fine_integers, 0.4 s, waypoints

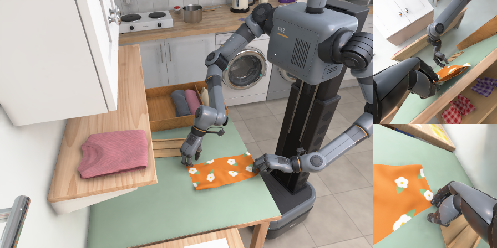R 596 2 839, -8 -10 -99, 95 29 -11, 25, tips 17 26 124, 25 66 125, 6 68 125, -13 40 66. L 395 186 845, 51 -38 -77, -64 43 -64, 0, tips 17 -41 122, 24 -57 124, 6 -56 123, -14 -43 56. Base. Camera 956 689 1699, -34 -69 -64, -88 47 -5
59609,154,83905,-18520,-25197,2037,2479,1682,2576,12388,2528,6640,12460,560,6770,12468,-1313,4045,6644,39531,18633,84483,-12609,23955,-8752,0,1734,-4080,12169,2442,-5705,12377,560,-5594,12337,-1354,-4262,5616,0,0,0

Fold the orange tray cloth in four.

59797,171,83756,-18538,-25178,2079,2715,1692,2567,12389,2571,7113,12560,560,6776,12465,-1333,3969,6645,39570,18643,84457,-12614,23960,-8750,0,1826,-5055,11788,2442,-5100,12168,560,-5208,12176,-1344,-4265,5607,1,0,-1
